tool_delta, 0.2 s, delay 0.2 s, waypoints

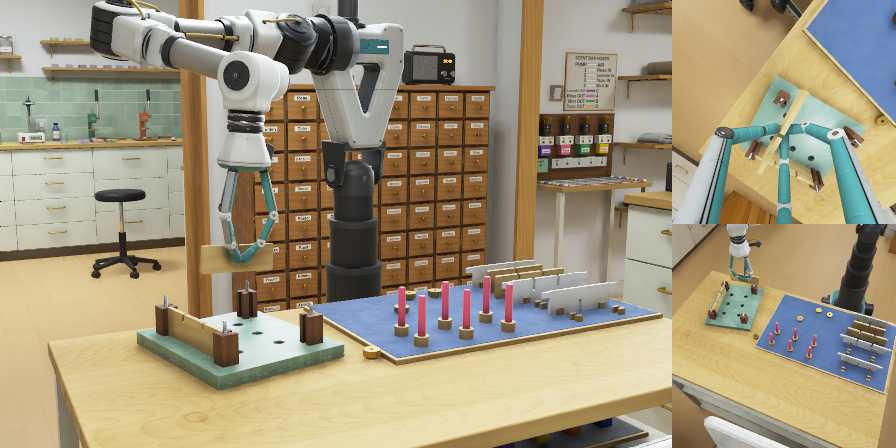R -160 249 1226, -7 100 -2, 61 2 -79, 3, tips 0 -12 199, 6 3 198, -5 3 199. Base. Camera 1145, 0 16 99, 100 0 0

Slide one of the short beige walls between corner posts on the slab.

R454481528500500500497t500513496i495493497m504490497 B500500500
